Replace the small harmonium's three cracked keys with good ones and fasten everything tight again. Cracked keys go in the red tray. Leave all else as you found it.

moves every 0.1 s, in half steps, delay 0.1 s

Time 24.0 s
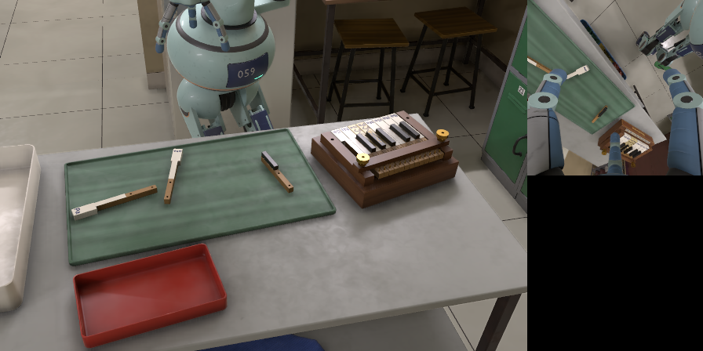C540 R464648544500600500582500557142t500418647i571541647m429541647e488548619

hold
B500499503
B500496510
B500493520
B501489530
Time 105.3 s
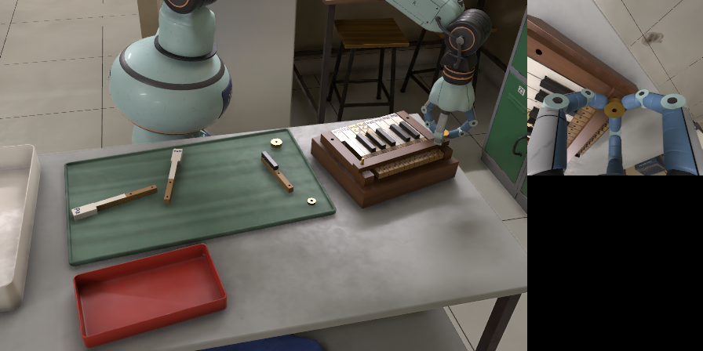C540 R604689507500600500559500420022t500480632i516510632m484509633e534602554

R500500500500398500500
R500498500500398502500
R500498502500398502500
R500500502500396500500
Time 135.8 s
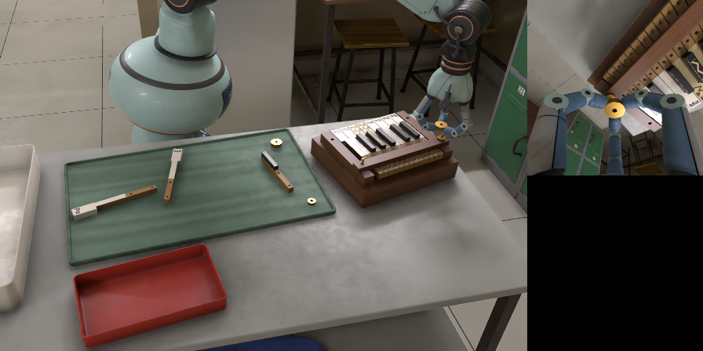C540 R598683505500600500444500583022t500480632i516509632m483509632e531595554

R423498471500534500500
R420500469500536500500
R416500468500536500500
R414500468500536500500
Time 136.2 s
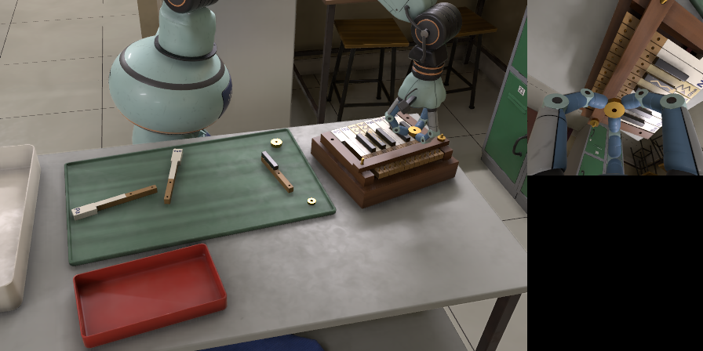C540 R583683499500600500464500593022t500480632i516509632m483508632e524587553

R414500468500538502500
R416500468500538502500
R416500468500538500500
R417500470502536500500
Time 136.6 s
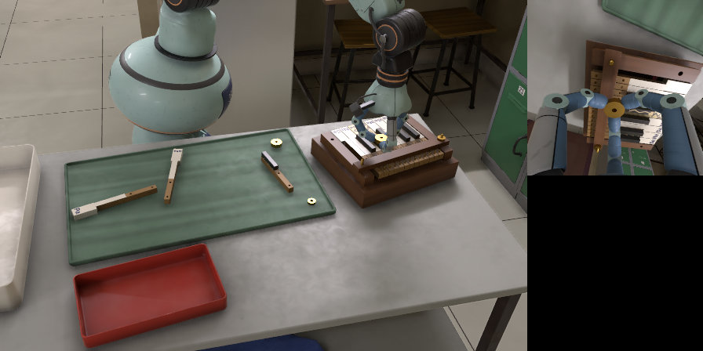C540 R564683492500600500493500600022t500480632i516509632m483508632e515579551

R419500471500536502500
R421504469500536502500
R423508469500534502500
R420518469500534502500
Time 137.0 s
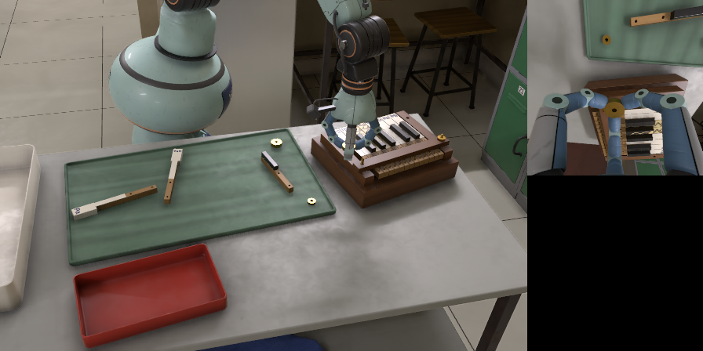C540 R544684485500600500524500597022t500480632i516509632m483508632e506574548

R423528471500534500500
R431534474500534500500
R431540474500536502500
R429542474500538502500i496496497m505498498
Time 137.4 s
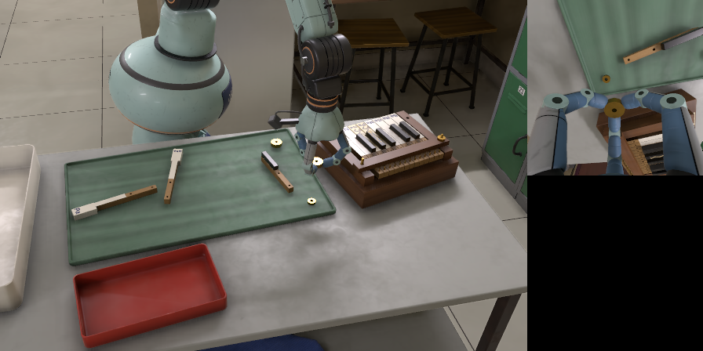C540 R529690480500600500545500589022t500480632i516509632m483508632e502574544

R427544472500538500500
R427544472500538500500
R439546477500536500500
R456546484498534500500
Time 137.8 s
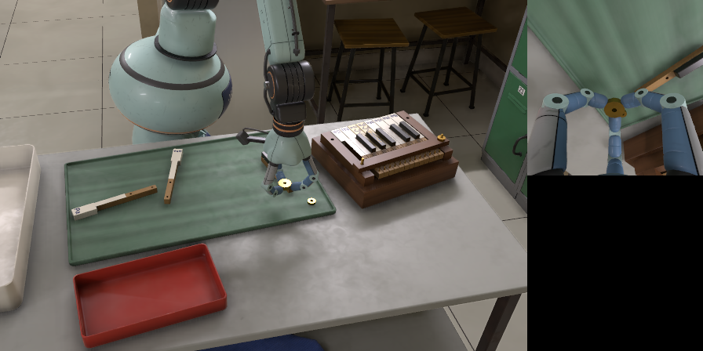C540 R513700474500600501569499572022t500480632i517508632m484509632e496578536

R473542490500530502500i496498497m503498498
R491534495500522502500t500502499i497498498
R498524498500516500500
R500516500498510500500m502498498
